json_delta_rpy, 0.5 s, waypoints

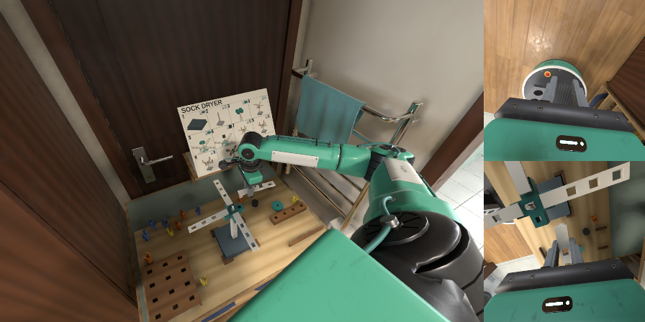R 515 -390 1049, 0 1 -100, 96 -30 0, 21. L 5 401 704, 0 0 -100, 100 3 0, 30. Base. Head -38 42. Camera 118 -53 1658, 59 -46 -66, -61 -79 0

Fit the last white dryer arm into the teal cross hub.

{"right": {"position": {"x": 9.9, "y": 22.7, "z": 14.0}, "rotation": {"roll": 0.0, "pitch": 0.2, "yaw": 6.9}, "grip": 0.09}, "left": {"position": {"x": -0.5, "y": -0.2, "z": 0.2}, "rotation": {"roll": 0.2, "pitch": 0.0, "yaw": 0.2}}, "base": {"forward": 0.3, "left": -0.6, "turn_left": 0.0}, "head": {"pan": 0.1, "tilt": 0.1}}
